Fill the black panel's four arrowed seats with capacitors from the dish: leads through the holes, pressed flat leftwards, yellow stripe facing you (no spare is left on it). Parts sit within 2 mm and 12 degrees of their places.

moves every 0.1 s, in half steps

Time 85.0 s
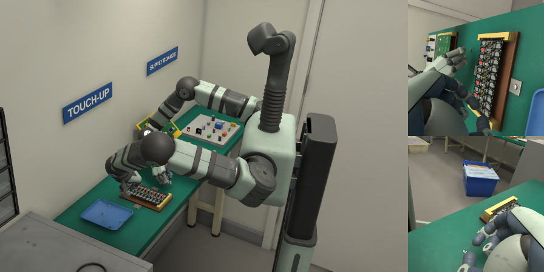C530 R494760605559581498496500400004t515527590i515552591m505537562r492534555e505671630 L456745569468591525429494430004t514473590i515448592m506464562r492466555e486655496

R506512498
R504510499
R502504499
hold
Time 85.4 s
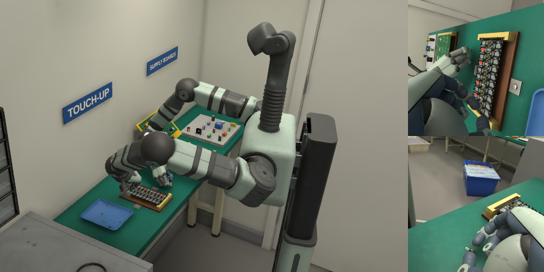C530 R494762605559581498496500400004t515527590i515552591m505537562r492534555e504672629 L456745569468591525429494430004t514473590i515448592m506464562r492466555e486655496

hold
hold
R504500502
R506498506
R506498506
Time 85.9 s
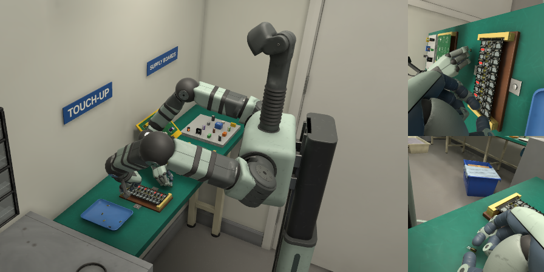C530 R495762606559581498496500400004t515527590i515552591m505537562r492534555e504672630 L456745569468591525429494430004t514473590i515448592m506464562r492466555e486655496

R505498504
R505498504500502500500
R503498505
R502498503
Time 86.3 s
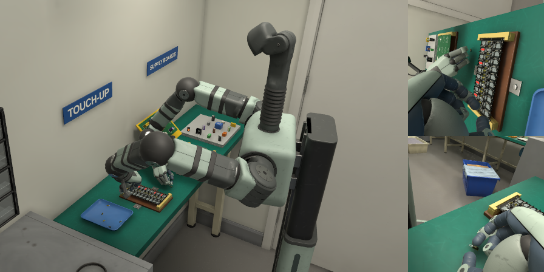C530 R495762607559581497495500400004t515527590i515552591m505537562r492534555e505672630 L456745569468591525429494430004t514473590i515448592m506464562r492466555e486655496

R502498503
hold
R504498502
R502498503
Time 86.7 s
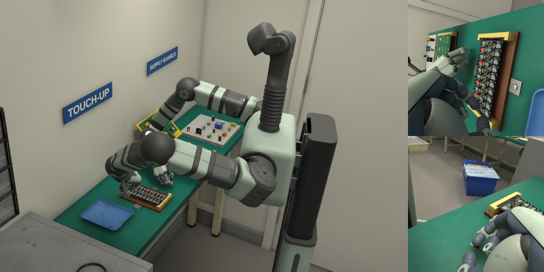C530 R495761607559580497495500400004t515527590i515552591m505537562r492534555e505672631 L456745569468591525429494430004t514473590i515448592m506464562r492466555e486655496

R502500503
R503500501
hold
R499498496
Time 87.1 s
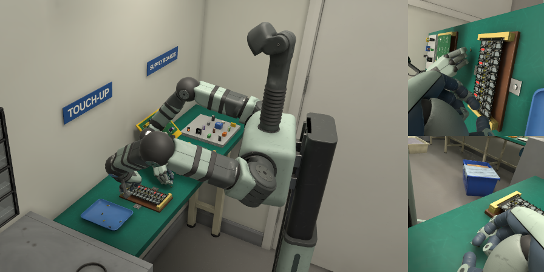C530 R495761608559581497495500400004t515527590i515552591m505537562r492534555e505672631 L456745569468591525429494430004t514473590i515448592m506464562r492466555e486655496

R498500494
R499500491
R499500491
R497500492
